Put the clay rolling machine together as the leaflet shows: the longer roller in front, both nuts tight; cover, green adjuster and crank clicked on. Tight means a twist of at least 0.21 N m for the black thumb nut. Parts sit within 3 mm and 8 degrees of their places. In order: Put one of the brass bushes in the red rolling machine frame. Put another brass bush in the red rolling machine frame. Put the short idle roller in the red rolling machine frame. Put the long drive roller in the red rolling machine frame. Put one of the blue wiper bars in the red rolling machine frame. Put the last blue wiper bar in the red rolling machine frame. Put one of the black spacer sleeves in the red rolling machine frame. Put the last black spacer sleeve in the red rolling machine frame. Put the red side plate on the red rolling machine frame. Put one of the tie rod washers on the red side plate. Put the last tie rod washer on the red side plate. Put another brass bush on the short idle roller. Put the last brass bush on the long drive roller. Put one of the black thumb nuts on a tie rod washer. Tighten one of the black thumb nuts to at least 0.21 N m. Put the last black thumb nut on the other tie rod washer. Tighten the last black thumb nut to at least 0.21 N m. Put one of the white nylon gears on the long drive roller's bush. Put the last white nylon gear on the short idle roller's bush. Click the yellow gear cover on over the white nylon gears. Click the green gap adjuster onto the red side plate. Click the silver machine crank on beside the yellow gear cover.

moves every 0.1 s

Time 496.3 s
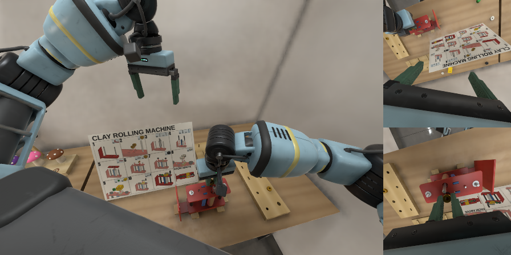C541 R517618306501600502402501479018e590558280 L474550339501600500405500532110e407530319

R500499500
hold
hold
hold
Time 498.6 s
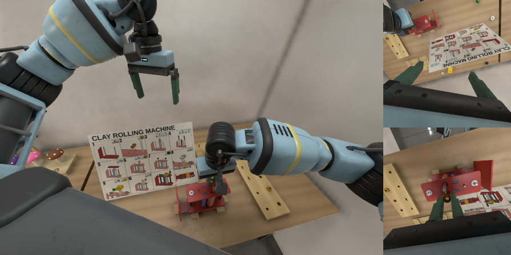C541 R517615305501600501402501479018e590557280 L473550339501600500405500532110e407530319

R500504500
R500504500
R500504500
R500504500
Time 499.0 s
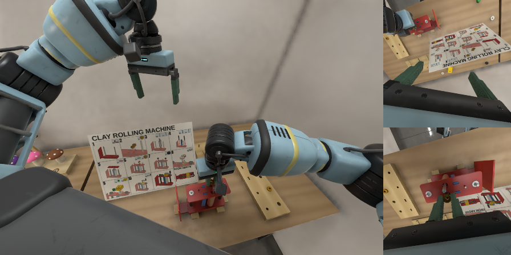C541 R517617305501600500402501479018e590558280 L473550339501600500405500532110e407530319

R500504500
R500505500
R500505501
R500506500
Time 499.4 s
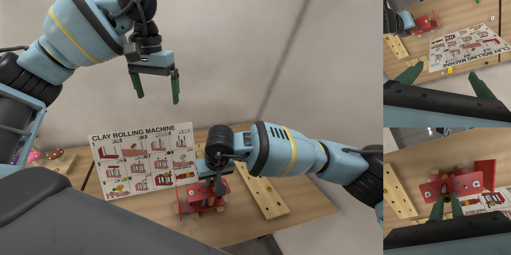C541 R517618306501600500402501479018e590559281 L474550339501600500405500532110e407530319

R500500500500500500500
hold
hold
hold
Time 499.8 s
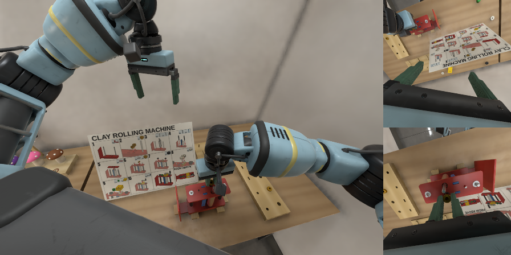C541 R517618305501600500402501479018e590559280 L473550339501600500405500532110e407530319

hold
hold
R500500499
R500501498
R500502498
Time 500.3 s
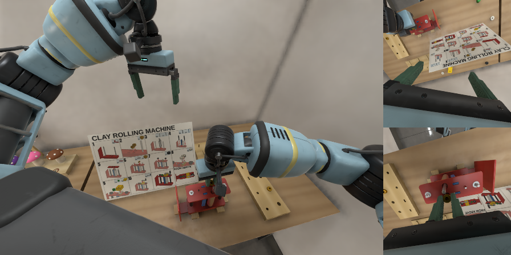C541 R517618305501600500402501479018e590559280 L473550339501600500405500532110e407530319

R499502499
R499502500
R499502502
R499502503
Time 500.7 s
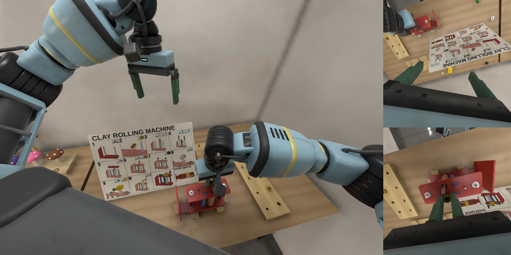C541 R517618305501600500402501479018e589559280 L474550339501600500405500532110e407530319

R500503502
R501503502
R502503502
R503503500
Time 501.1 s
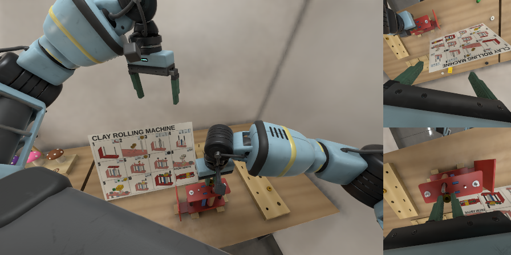C541 R517618306501600500402501479018e589559281 L473550339501600500405500532110e407530319

hold
R502503498
R501503497
R500503497
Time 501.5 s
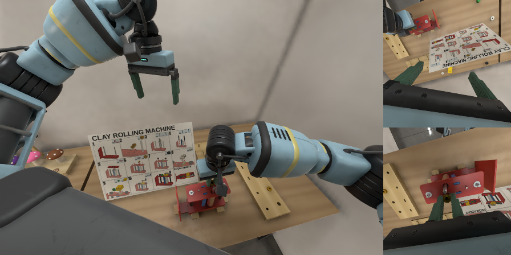C541 R518618305500600501402501479018e590559280 L473550339501600500405500532110e407530319

R499504499
R499504501
R499505502
R500507501
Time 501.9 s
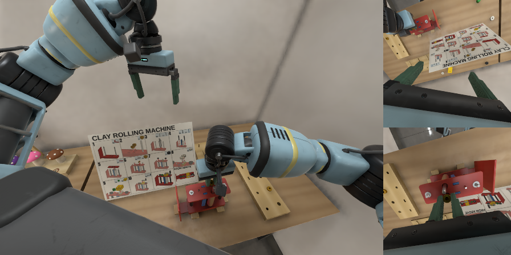C541 R517618306501600501402501479018e590559280 L474550339501600500405500532110e407530319

R500509500
R500500500
hold
hold
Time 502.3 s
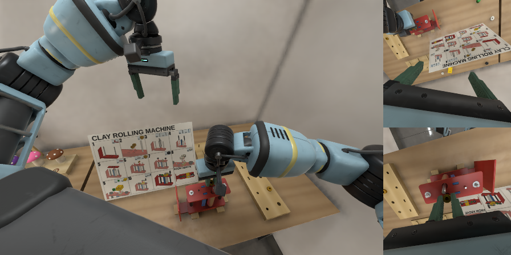C541 R517618305501600500402501479018e589559280 L473550339500600500405500532110e407530319

hold
hold
hold
R501500500
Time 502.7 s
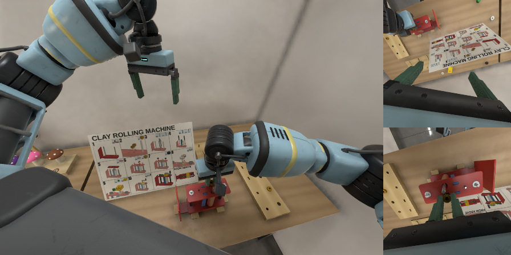C541 R517618305501600500402501479018e589559280 L473550339501600500405500532110e407530319

R501500500497500499500
R500500500493500499500
R499500500490500498500
R500500500488500498500
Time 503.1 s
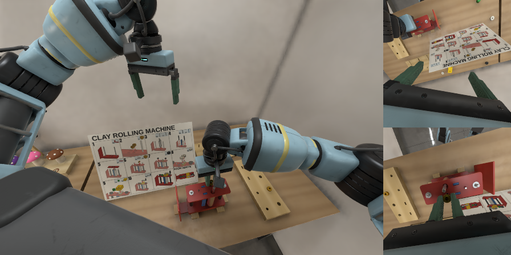C541 R517618305503599488402501479018e587559281 L473550339501600500405500532110e407530319

R500501501486500498500
R500501501486500497500
R500500500487499497500
R500500500489499498500
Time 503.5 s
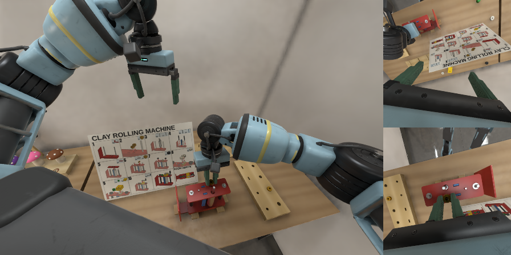C541 R517618306507595468402500478018e580560283 L473550339501600500405500532110e407530319

R500500500492500498500
R500501500496500499500
R500502500
R501504500
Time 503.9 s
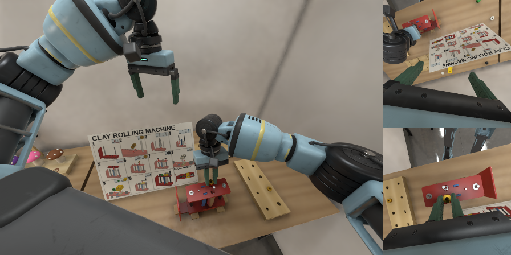C541 R517619306508593463402500478018e577561284 L473550339501600500405500532110e407530319

R500505500
R500505500
hold
hold
hold
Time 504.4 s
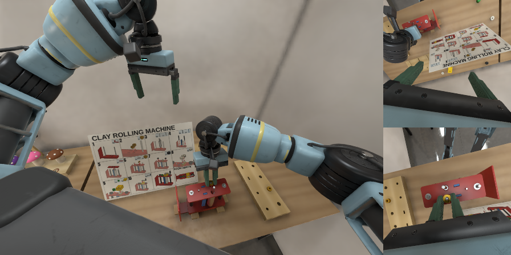C541 R517620306508593463402500478018e577562284 L473550339501600500405500532110e407530319

R500501500499500500500
R500503500
R500505500499500499500
R500505500
